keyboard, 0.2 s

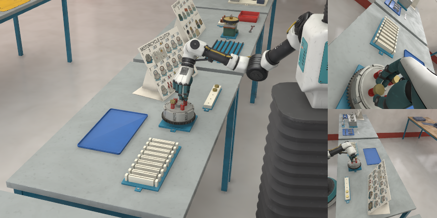R 108 925 1876, 1 100 0, -41 1 -91, 21, tips 14 27 124, 24 62 126, 6 64 125, -10 40 66, -21 39 59. Base. Camera 1054, 0 47 88, 100 -1 0

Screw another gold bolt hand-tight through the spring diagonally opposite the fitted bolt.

> e23 x18 thumb 2 12 -3 index -1 -6 -2 middle 0 -6 -3 ring 0 0 -3 little 1 0 -3
